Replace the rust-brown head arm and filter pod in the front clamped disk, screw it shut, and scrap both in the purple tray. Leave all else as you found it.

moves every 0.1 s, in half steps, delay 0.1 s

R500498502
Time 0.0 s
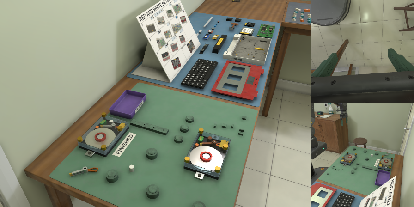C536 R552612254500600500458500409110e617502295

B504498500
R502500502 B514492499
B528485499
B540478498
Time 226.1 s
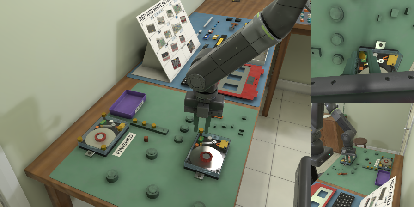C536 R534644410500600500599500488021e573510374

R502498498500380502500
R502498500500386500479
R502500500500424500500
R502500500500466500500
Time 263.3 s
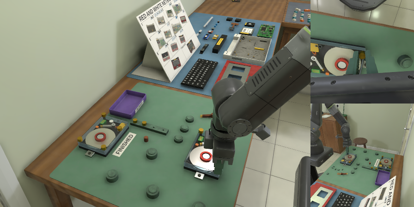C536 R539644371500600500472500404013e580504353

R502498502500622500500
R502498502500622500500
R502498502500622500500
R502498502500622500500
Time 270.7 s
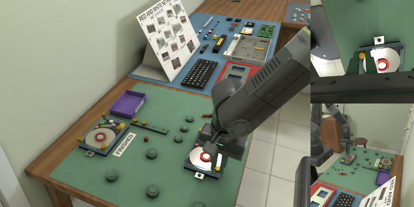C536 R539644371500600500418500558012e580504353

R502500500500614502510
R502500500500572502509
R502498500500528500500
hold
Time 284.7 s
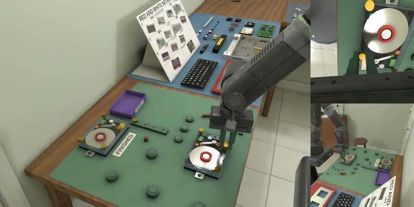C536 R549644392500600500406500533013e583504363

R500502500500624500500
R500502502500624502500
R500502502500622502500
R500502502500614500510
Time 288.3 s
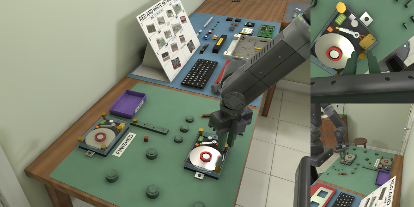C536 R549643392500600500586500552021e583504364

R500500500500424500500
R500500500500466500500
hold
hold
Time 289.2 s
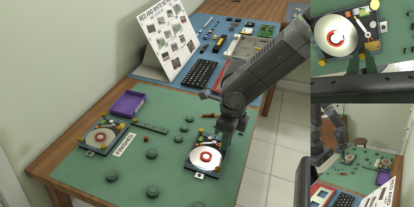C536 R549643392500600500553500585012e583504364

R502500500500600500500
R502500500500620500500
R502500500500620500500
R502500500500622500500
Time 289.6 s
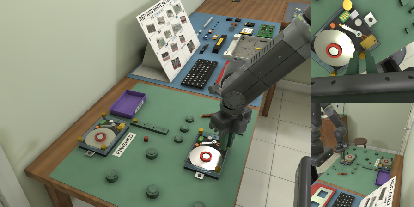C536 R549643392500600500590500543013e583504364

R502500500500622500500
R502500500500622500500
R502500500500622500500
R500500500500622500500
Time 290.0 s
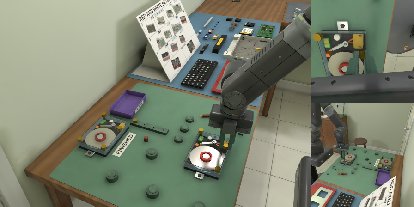C536 R549643392500600500584500446013e583504364

R500500500500622500500
R500500500500622500500
R500500500500622500500
R500500500500622500500
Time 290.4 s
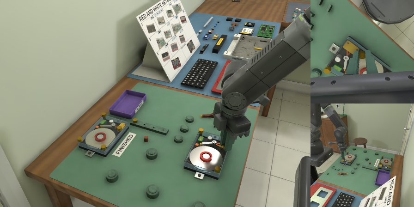C536 R549644392500600500522500402013e583504364

R500500500500622500500
R500500500500622500500
R500500500500622500500
R500500500500622500500
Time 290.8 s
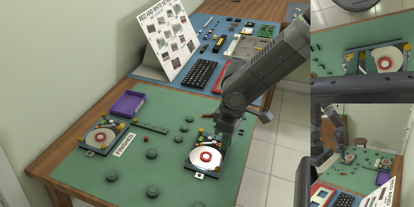C536 R549644392500600500437500422013e583504364

R500500500500622500500
R502500500500622500500
R502500500500622500500
R502500500500622500500
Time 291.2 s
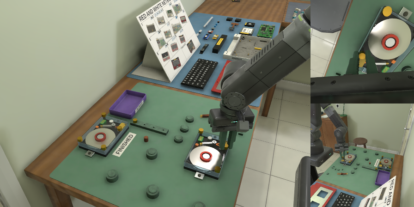C536 R549644392500600500400500500013e583504364

R502500500500622500500
R502500500500622500500
R502500500500622500500
R502500500500622500500
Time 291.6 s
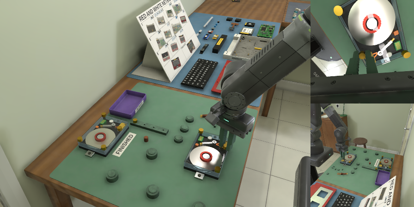C536 R549644392500600500438500578013e583504364

R502500500500614500510
R502500500500574500508
hold
hold
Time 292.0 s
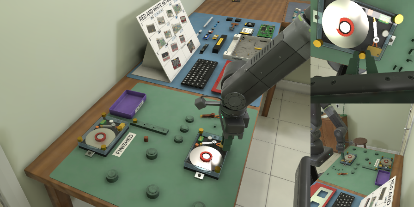C536 R549644392500600500508500600013e583504364

hold
R500498500
R500498500500492500500
R500498500500452500500
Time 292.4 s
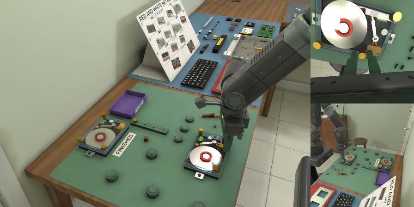C536 R549644392500600500509500600021e583504364

R500500500500406500500
R502500500500384500500
R502500500500378500500
R500498500500378500500
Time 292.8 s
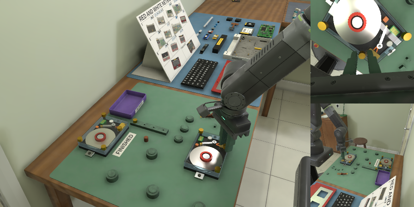C536 R549644392500600500455500589021e583504364

R500498500500378500500
R502500500500380500500
R502500500500380500500
R500500498500378500500
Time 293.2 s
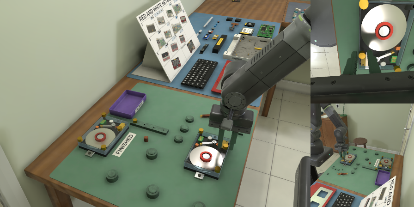C536 R549644392500600500402500521021e583504364

R500498498500378500500
R502500500500378500500
R502500500500378500500
R500500500500380500500
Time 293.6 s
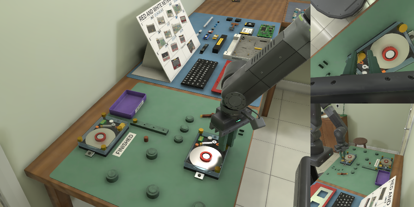C536 R549644392500600500422500437021e583504364

R500498500500380500500
R502498500500378500500
R502500500502378500500
R502500500502378500500
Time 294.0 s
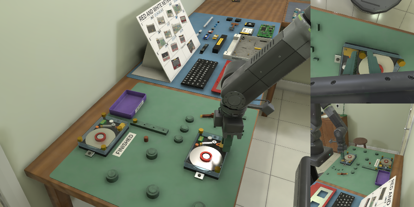C536 R549644392500600500500500400021e583504364

R500500500500378500500
R500498500500380500500
R500498500500380500500
R502500498500378500500
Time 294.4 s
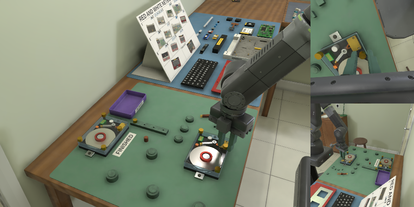C536 R549644392500600500578500437021e583504364

R502500500500378500500
R502500500500378500500
R500498500500380500500
R500500500500380500500
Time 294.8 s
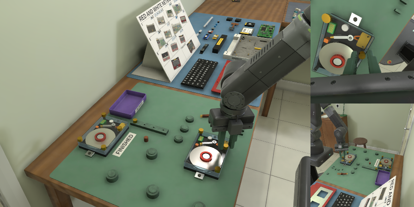C536 R549644392500600500598500522021e583504364

R502500500500386502479
R502500498500424502500
R502498498500466500500
R500498500
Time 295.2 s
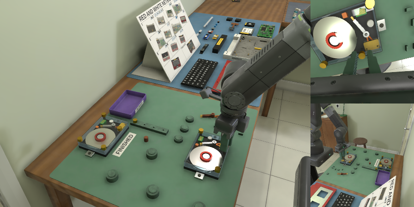C536 R549644392500600500556500583021e583504364

R500500500500498500500
hold
hold
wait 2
R500500500500550500500
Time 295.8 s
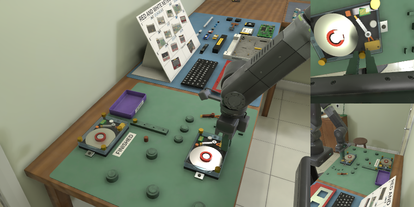C536 R549644392500600500552500585013e583504364

R500500500500600500500
R500500502500620500500
R500500502500622500500
R500500502500622500500
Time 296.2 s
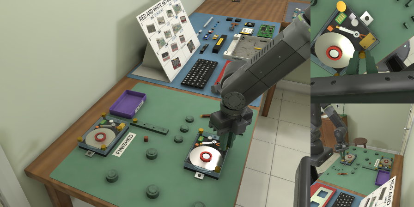C536 R549644392500600500598500522013e583504364

R500500502500622500500
R502500502500622500500
R502500502500622500500
R502500502500622500500
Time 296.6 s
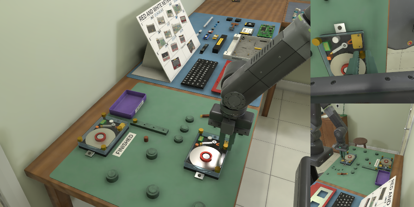C536 R549644392500600500584500446013e583504364

R502500502500622500500
R502500502500622500500
R502500500500622500500
R502500500500622500500
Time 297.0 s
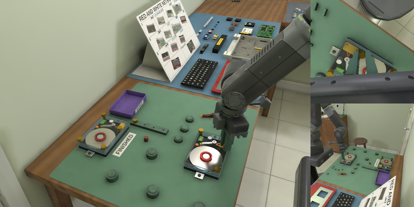C536 R549644392500600500511500401013e583504364

R502500500500622500500
R502500500500622500500
R502500500500622500500
R502500500500622500500
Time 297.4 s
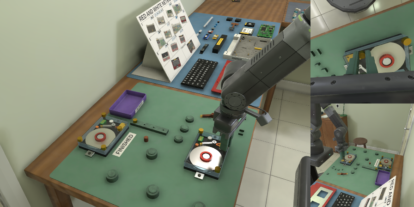C536 R549644392500600500429500430013e583504364

R502500500498622500500
R502500500498622500500
R502500500500622500500
R502500498500622500500
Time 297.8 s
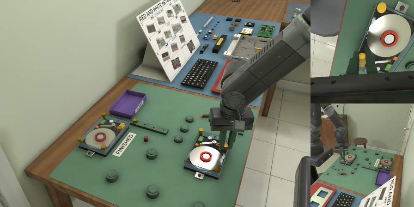C536 R549644392500600500401500511013e583504364

R500500498500622500500
R500500500500622500500
R500500500500622500500
R500500500500622500500
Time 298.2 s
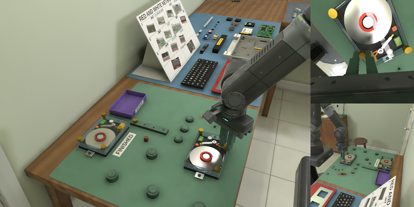C536 R549644392500600500447500585013e583504364

R500500500500614500510
R500500500500572500508
R500500500500528500500
hold
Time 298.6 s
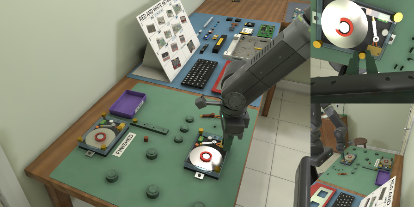C536 R549644392500600500510500600013e583504364

hold
hold
R502498500500492500500
R502498500500450500500
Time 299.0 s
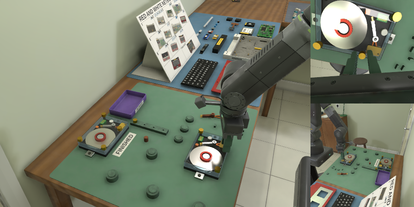C536 R549644392500600500510500600021e583504364

R500500500500404500500
R500500500500384500500
R500500500500380500500
R502498498500378500500
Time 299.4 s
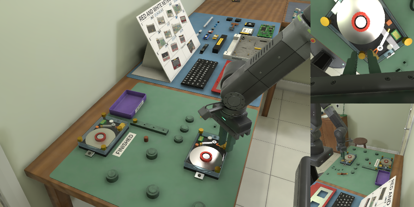C536 R549644392500600500445500584021e583504364

R502498498500378500500
R502500500500378500500
R500500500500378500500
R500500500500380500500
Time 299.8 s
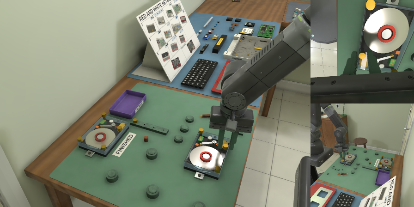C536 R549644392500600500400500509021e583504364

R500498500500380500500
R502500500500378500500
R502500500500378500500
R502500500500380500500
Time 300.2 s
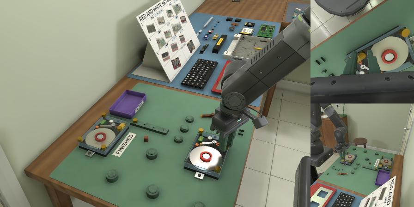C536 R549644392500600500430500429021e583504364

R500498500500380500500
R500498500500378500500
R502500500500378500500
R502500500500378500500
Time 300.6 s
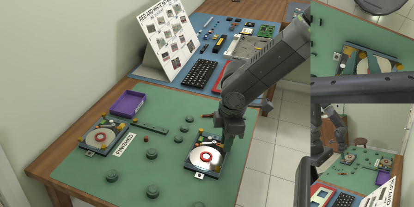C536 R549644392500600500511500401021e583504364

R502500498500378500500
R500498498500380500500
R500498500500380500500
R500500500500378500500
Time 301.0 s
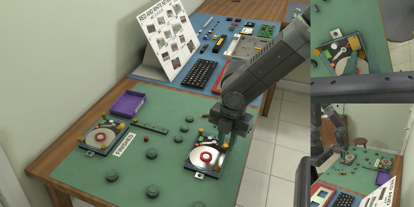C536 R549644392500600500584500446021e583504364

R502500500500378500500
R502500500500378502500
R502498500500380502500
R502500500500380500500
